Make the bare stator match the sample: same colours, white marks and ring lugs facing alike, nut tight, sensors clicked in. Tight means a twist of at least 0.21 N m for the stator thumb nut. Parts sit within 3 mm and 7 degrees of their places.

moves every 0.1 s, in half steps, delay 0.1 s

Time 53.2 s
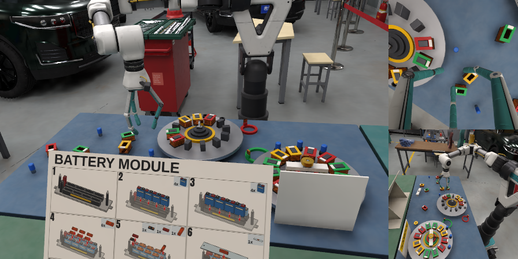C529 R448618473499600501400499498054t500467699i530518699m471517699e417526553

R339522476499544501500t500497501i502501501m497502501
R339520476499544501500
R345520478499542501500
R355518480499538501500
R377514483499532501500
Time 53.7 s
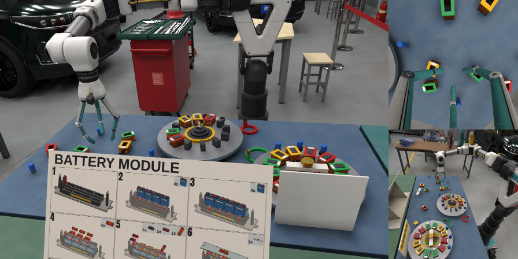C529 R410623467501600501405500532055t500466699i529517699m471517699e417527553

R407510488497524503500
R442504492497516503500
R472500497
R492498500500504503500
hold
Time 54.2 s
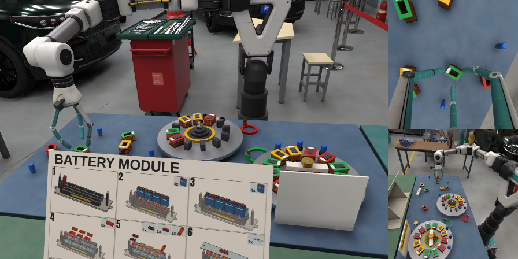C529 R397625465500600500410500543055t500466699i529517699m471517699e418527550

hold
hold
R506516503500498500500
R507534504499496499500t500503500i498498500m502499500
R507550504t500508500i493496500m507496500
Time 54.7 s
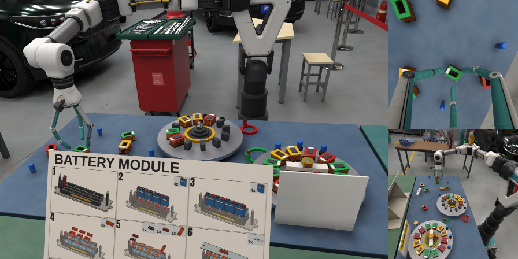C529 R397628465500600500409499542054t500466699i529517699m471517699e418528549

R506548503t500512500i490494500m510494500
R503534503t500512500i490494500m510494500
Rt500502499i497498499m502498499
Rt500503498i492497497m507497497
Rt500504498i490496497m510496497
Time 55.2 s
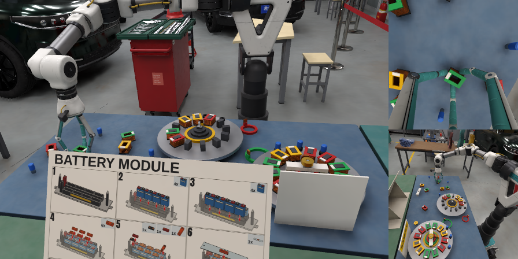C529 R398635465500600500409500541036t500476699i522511699m478511699e418529547

Ri491497498m509497498
Rt500505499
R501492504i491498498m509498498
R501482504
R503466503t500504499
R504448501i490497497
R518438504
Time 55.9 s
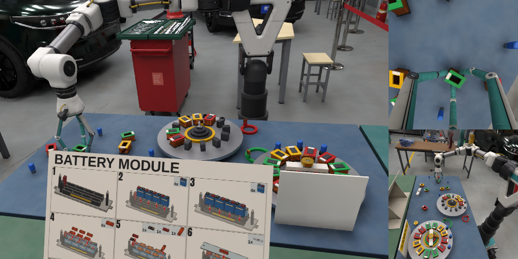C529 R398632466500600500409500541034t500478698i521512699m479512699e418528549

R544434513
R578444525t500503499m510497497
R611458537
R632474544
R645482546
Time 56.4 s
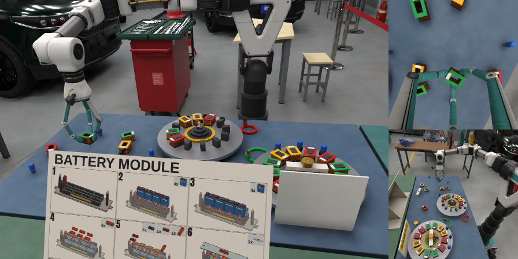C529 R411622469500600499409500541034t500478698i521512699m479512699e417528558

R648486548
R648488548
R649488547
R649486547
R649486547
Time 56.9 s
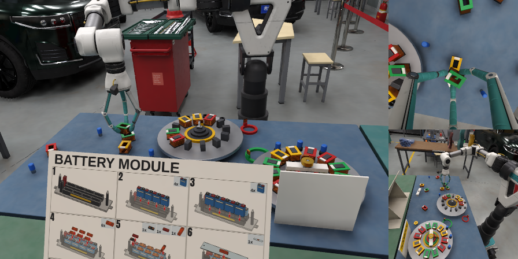C529 R441619478499600499409500541034t500478698i521512699m479512699e417528562

R648486548m510498497
R641490547
R631492543i489497497
R607496535
R582500526m511497497
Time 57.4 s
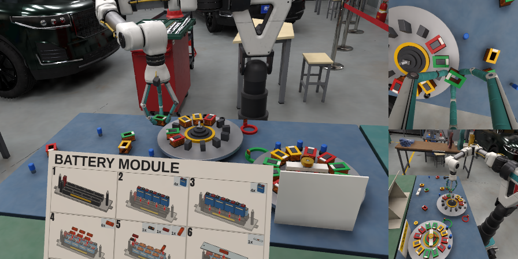C529 R471618487499600499409500541034t500478698i521512699m479512699e417528555

R551504518t500502500
hold
hold
Re500490503
Ri489498497
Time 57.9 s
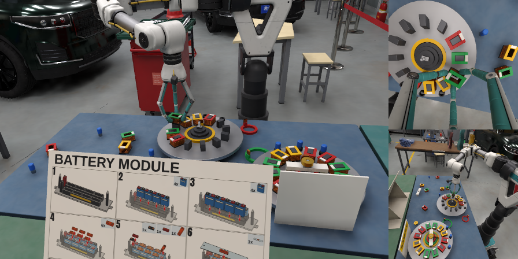C529 R479619490500600500409500541034t500478699i521512699m479512698e418528551

hold
hold
R503496503
hold
R503496503500502500500
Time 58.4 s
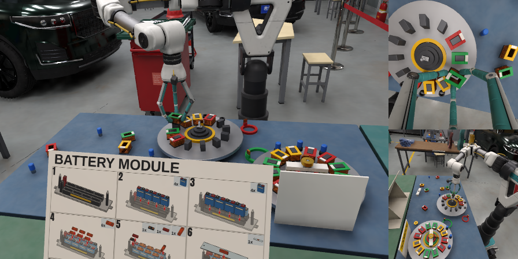C529 R479618490500600500409500541034t500478699i521512699m479512699e418526551

R501500501499502499500
R500508500497502497500
R501522499
R503534500
R503540500
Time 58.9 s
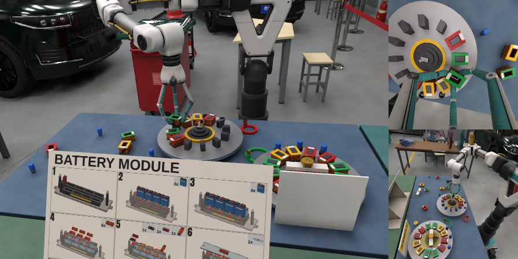C529 R479622489501600499409502542034t500478699i521512699m479512699e418527551

R501540501t500501500i491498498m509498498
Ri497499499m503499499
Rt500499500i501500500m499500500
Rt500499500i501501500m499501500
Rt500498500i501502500m499501500
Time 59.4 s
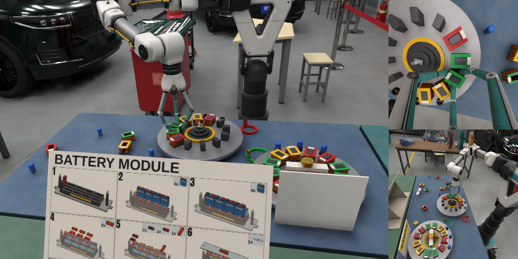C529 R479627489501600499409502542038t500476699i523513699m477513699e418527550

Rt500497500i502502500m498502500
Rt500496500i503502500m497502500
Rt500496500
Rt500497500
R504490501t500497500
R503476503
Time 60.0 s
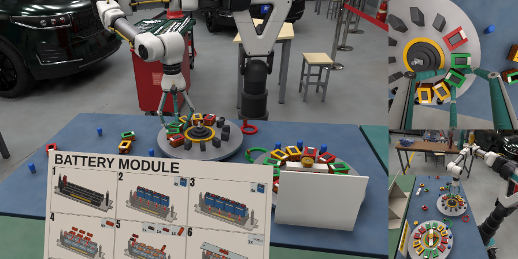C529 R479627489501600499409502542046t500470699i526515699m474515699e418527550

R487462501500502500500t500495501i504502501m496502501
R459454501500504500500
R422462498500508500500i503502500
R387482496501512501500m499501500
R364502496501516501500
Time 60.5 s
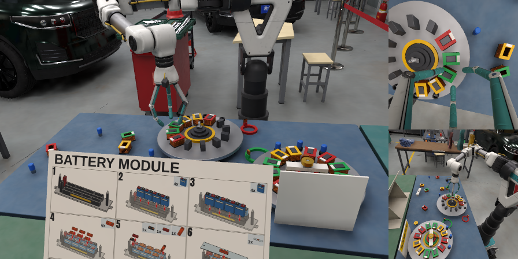C529 R468620489502600499411502546055t500466700i530517700m471517700e417529561

R353516495501516501500e503522575
R357520497501516501500e504520561
R367520496500514503500e504516541
R391518497500512503500e503508528
R419514498500510503500e501504516
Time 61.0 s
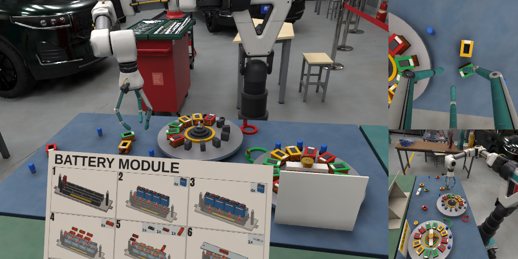C529 R439624488501600500417501555056t500466700i530517699m471517700e417532573

R451508498500506503500
R477502500
R493498501
hold
hold
R503516503
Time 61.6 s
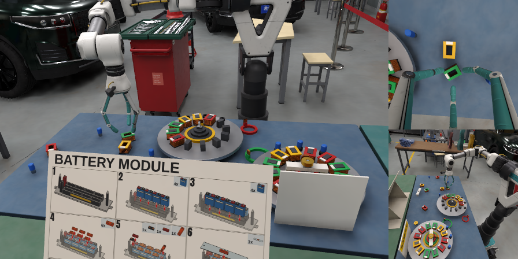C529 R432626488500600500418500557056t500466700i530517699m471517700e417532573

R501536501t500504500i498499500m503498500
R501550501t500509500i493496500m507496500
R501550501t500513500i490494500m511494500
R501534501t500511500i490494500m510494500
Rt500500499i496498500m500499500
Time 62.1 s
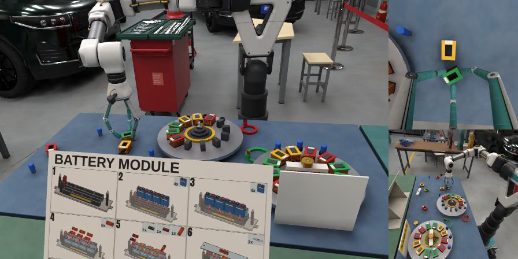C529 R432634488500600500418500557038t500476700i523513700m478513700e417531570

Rt500504498i496498498m504496498
Rt500509497i491495497m510492496
Rt500510497m511492496
R503498503t500510498
R503492503t500509498
R503482503
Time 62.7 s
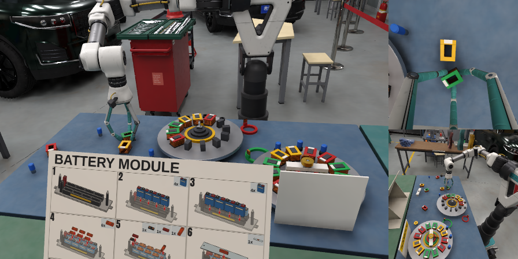C529 R432635488500600500418500557035t500477699i521512699m479513699e417531570

R503466503
R504448501
R518436499501504501500
R544430493501512501500m509491497
R581434485500522500500
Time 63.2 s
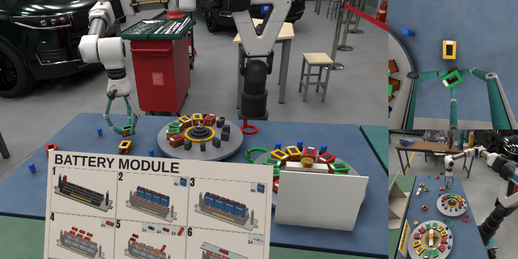C529 R434625487500600500419500559035t500477699i521512699m479513699e417531572

R619446479500534500500
R645456476500540500500
R656464474500544500500
R659466474500544500500e507476390
R660466475500546500500
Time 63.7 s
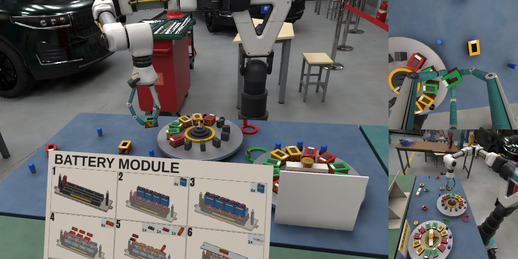C529 R462616482499600500439500579035t500477699i520512699m479513699e417528556

R660468475500546500500
R660470475500546500500
R660480475499546499500
R660492475499546499500
R653510476500544497500
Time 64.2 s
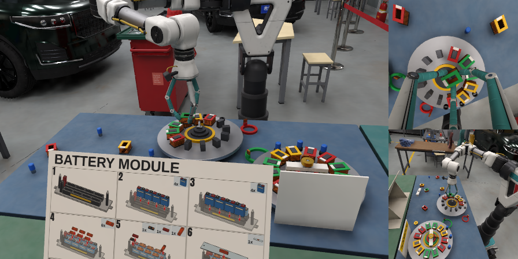C529 R492612476499600500465500593035t500477699i520512699m479513699e422523531

R642526479500540497500
R616534482499534499500
R585532487499524499500e563466419
R552522494499516499500e542460451
R525510497
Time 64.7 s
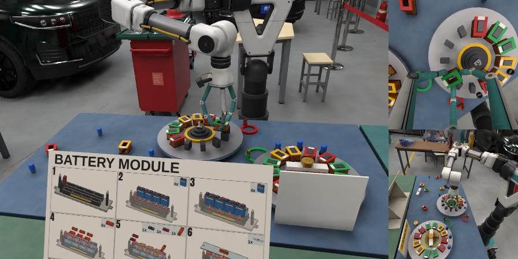C529 R517618471499600500489500599035t500477699i520512699m479513699e438523504

hold
hold
hold
hold
R503502500
R503508500499498499500
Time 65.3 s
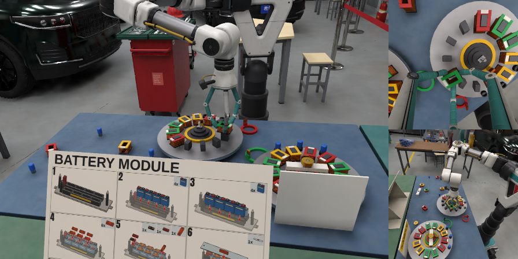C529 R519619471500600500491500600035t500477699i520512699m479513699e441519501

R503522500
R501532501
R501540501t500508498i494495498m509490496
R501540501t500506499i496496499m507493498
Rt500502499i498499499m503498499
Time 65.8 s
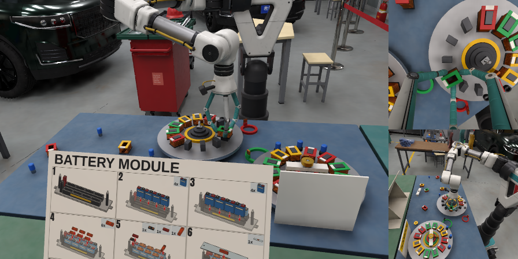C529 R519625470500600500490500600035t500476699i520512699m478512699e441522500

Rt500500499i500501500m500501500
Rt500499500i501501500m499501500
Rt500498500i502501500m498501500
Rt500498500i502501500m498501500
Rt500496500i504502500m496502500
Rt500496500i504502500m497501500
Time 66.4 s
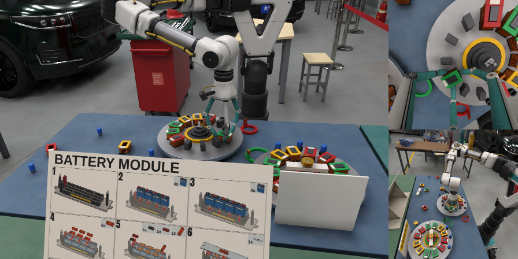C529 R519627471500600499490501600043t500472699i523514699m475515700e441523500

hold
R503488503
R503472503
R516456502500490500500t500494500i506503500m495503500
R540450500500468500500t500488500i510506500m490506500
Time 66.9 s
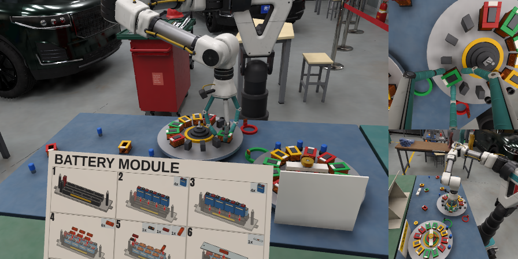C529 R519624471500600499489501599051t500468699i527516699m472516700e441522500

R571460501500440500500t500484500i514508500m486508500e543478458
R599478501500414503500t500483500i515509500m485509500e571482433
R619498501500398503500t500488500i512507500m488507500e594490419
R629514500500390503500
R626522500500392500500
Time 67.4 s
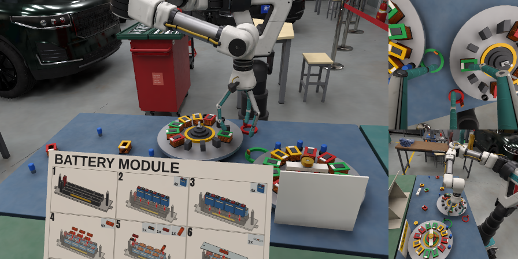C529 R539620470499600500436500577096t500446699i547527699m453527700e457519486

R613526501500402500500
R592524502501418499500
R568518504500440500500
R544512502499460499500
R524504502499480499500
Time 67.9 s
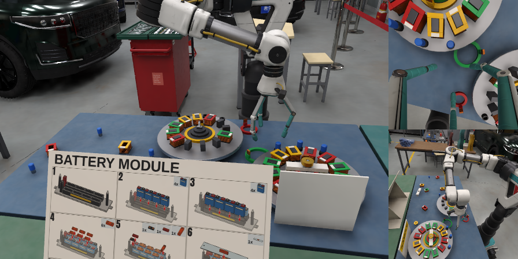C529 R556625470499600500405499533097t500446699i548528699m452528700e473522477

hold
hold
hold
R500510503
R499524504
R497540506e500518500
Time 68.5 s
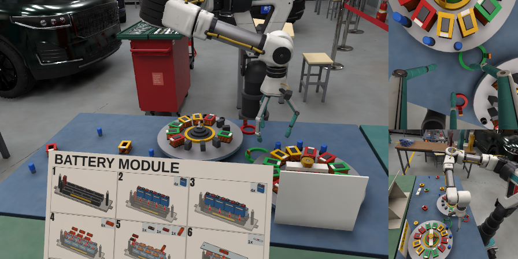C529 R558626470500600500404500527097t500446699i548528699m452528700e475524475

R499550504
R500548503
R503540503
R501522501
R501510504
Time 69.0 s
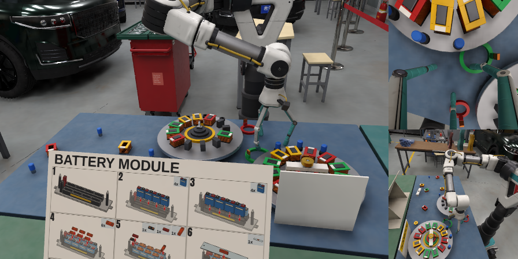C529 R558636470500600500404500527097t500446699i548528699m452528700e477528475

R505502514
R507500527
R512500538m499500500
R514500545m498500500
R515500550
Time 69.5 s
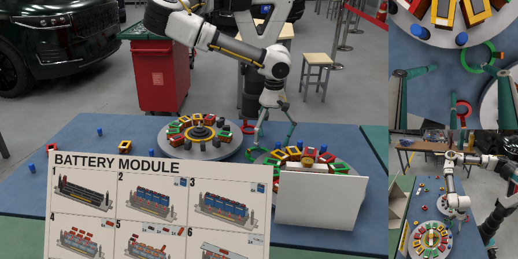C529 R559636474500600500404500527096t500446699i548528699m454528699e478529474

R512498547i499499501m497500501
R508490534
R505480520m497500501
R504464507i498500500m499500500
R500450500501498499500i499500500m501500500
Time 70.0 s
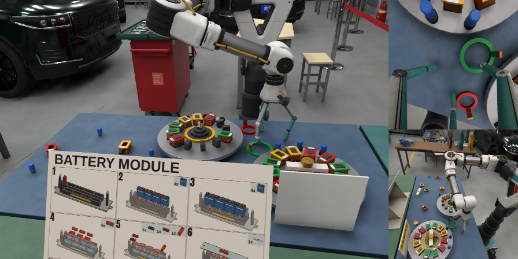C529 R561635481500600500404500527097t500446699i548527700m451528700e479528474

R488444479501496499500e470464512
R471448456500492500500
R454466433500488500500
R446484424500486500500
R450496432500488500500
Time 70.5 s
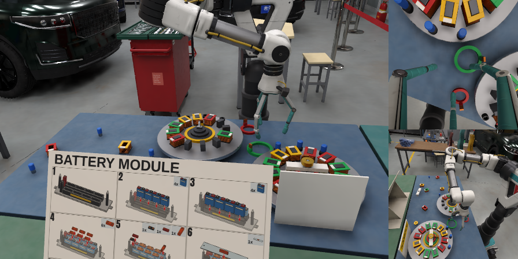C529 R555625473500600500403500522097t500446699i547527700m452528700e471522478

R464500449500490500500
R481500471
hold
hold
hold
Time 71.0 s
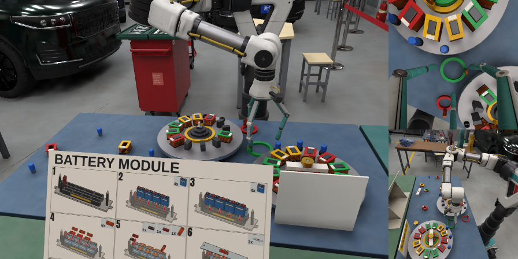C529 R549626464501600500401501517097t500446699i547527700m452528700e467522480

R504500501499490501500
R504502501499476501500
R504508499499458501500
R503514500499450501500
R503534500499458501500e507514496
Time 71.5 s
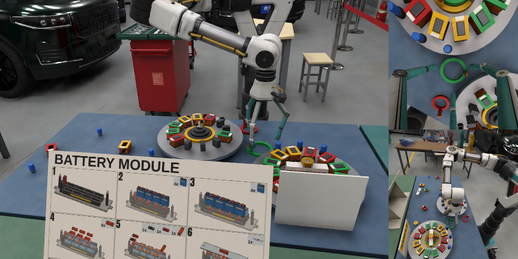C529 R549626464500600500400500502097t500446699i547527700m452528700e468523479

R501552501e511522494
R501556501500490500500
R501546501500496500500t500503500i498499499m502499499
R501528501t500509500i493496499m507496499
Rt500512501i490494500m510494500
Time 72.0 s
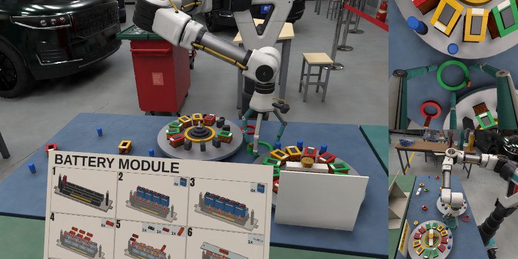C529 R549636464499600500401499486092t500449699i545526699m454527699e470527478

Rt500511500i490494500m511494500
Rt500500501i500499500m505497500
Rt500505499i493495499m505497500
Rt500510498i486491498m512493499
Rt500515498i480489497m518491498
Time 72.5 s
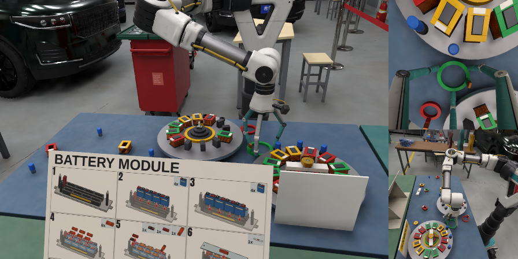C529 R549636464500600500401500486082t500453699i541524699m458524699e470527478

hold
Ri482489498m518491498
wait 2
R501494501
R501480501
R501460501
R500440503500504500500
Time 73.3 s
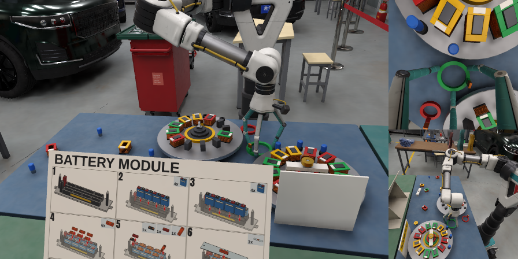C529 R549636464499600500401499486080t500455699i540524699m459524699e470527478

R486428508500522500500i482488497
R466426514500544500500
R442434521500574500500
R423448527500596500500e419472554
R412462530500610500500e413478563
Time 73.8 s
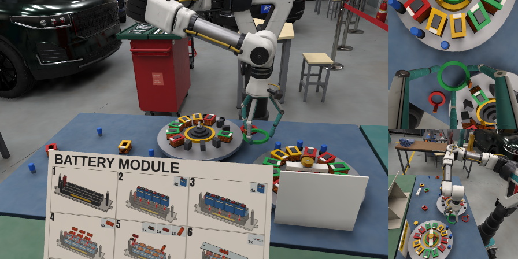C529 R543622466500600500401500515080t500455699i541524699m459524699e459519485

R408468531500616500500e413482571
R406470533500616500500
R406470533500618500500
R408472534501618501500
R409474533501618501500e424500591
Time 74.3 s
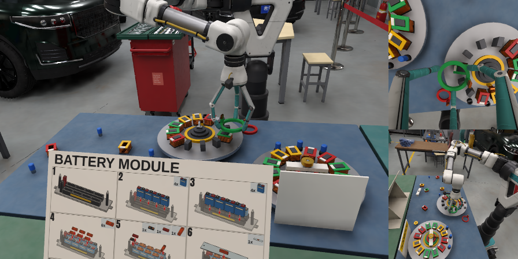C529 R523615472500600499445501583080t500455699i541523699m459524699e441517501

R408482531501616501500e427504597
R411494532500614500500e431512601
R418516527499606501500e441524591
R429538525500590503500e455528574
R455548516501562501500e474524545
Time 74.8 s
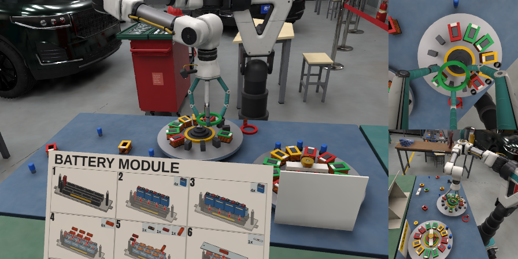C529 R504614479500600499524501597080t500455699i541523699m459524699e428519520

R476544510501534501500
R493526504
R500512503
hold
hold
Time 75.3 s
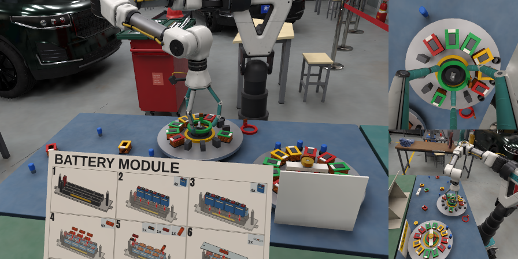C529 R499622480499600500544500590080t500454699i541523699m459524699e426522522

hold
R500502500499506496500
R499506499497512494500
R499514499497512494500
R501520499499508496500
R503522500
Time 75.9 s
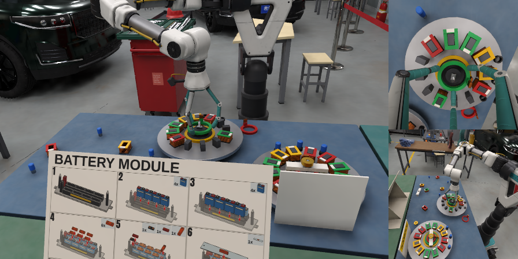C529 R499623480502600499548500587080t500455699i541523699m459524699e425523524

R503522503t500510499i485491498m513493499
R503512503t500503500i495497500m504498500
R503502503t500499500i501500500m499500500
Rt500499500i502501501m499500500
Rt500499500m499501500
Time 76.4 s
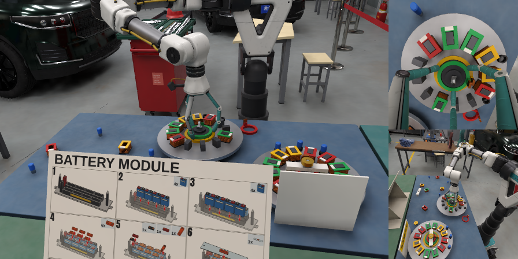C529 R499626480503600499549499587083t500453699i541523699m458525699e426524523

Rt500498500i503502501m498501500
Rt500498500m498502500
Ri504503501m499501500
hold
R501494501i504503501
R500482503i505503500
R493458501497498500500t500506500i495497500m505497500
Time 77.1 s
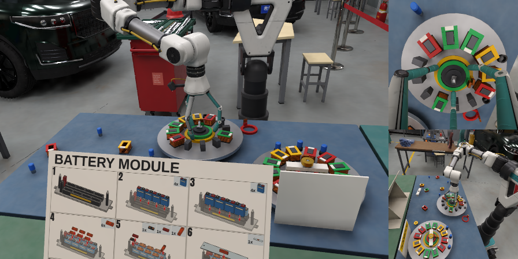C529 R499626480503600499549499587089t500450699i544526700m456526699e426524524

R479428501499494501500t500511500i490494500m510494500
R445424498499484501500t500512500i490494500m510494500
R404444493500474500500t500505500i490494500m510494500
R367474490501466501500t500504500i495498500m504497500
R349496488501460501500t500503500i495498500m504497500
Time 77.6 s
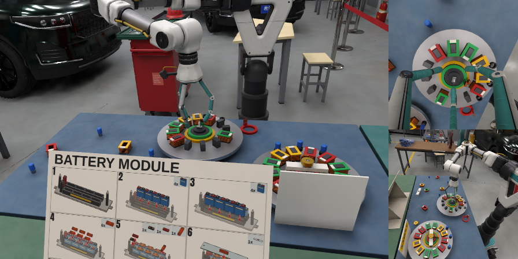C529 R491615479502600499543500591065t500462699i534520700m467520699e422523534

R343510488500458503500t500505500i496498499m504497499
R342516490500458503500t500501500i499499500m501499500
R340518488499458504500t500504499i495497499m505497499
R340518488499458504500t500499500i501500500m499501500
R343518488499458504500
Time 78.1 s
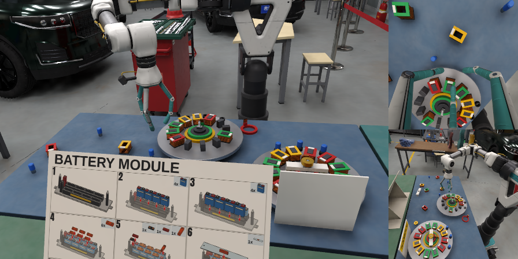C529 R455617476502600500512500599051t500467699i527516699m473516699e417528557

R343518488499458504500t500498501m497502501
R343518488500458503500
R343518488500458503500
R349516488500460503500
R357514488497462503500
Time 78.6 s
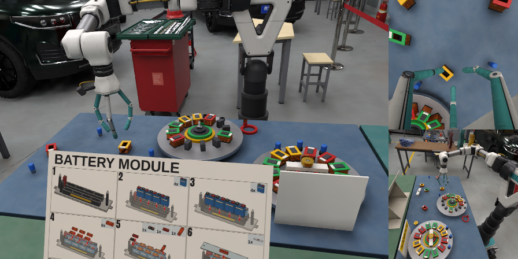C529 R421622474501600501481500598056t500465700i530517699m470517700e417528560

R381512490497468503500
R410508493497474503500
R443504497
R475500500500492503500
hold
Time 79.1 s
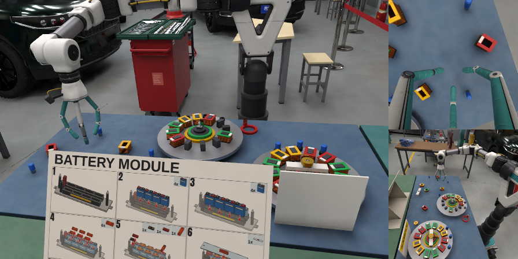C529 R399624472501600500463501593056t500465700i530517699m470517700e417528557

hold
R503496503
hold
hold
hold
B500497500
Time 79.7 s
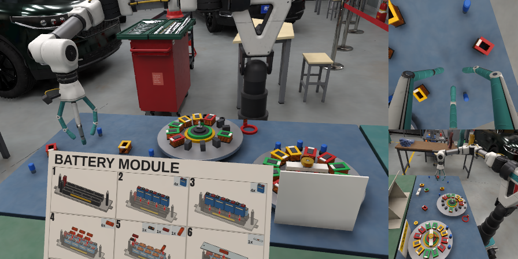C529 R399624472500600500462500593056t500465700i530517699m470517700e417528557

B501487500
B503473500
B504461501
B504454501
B504453500
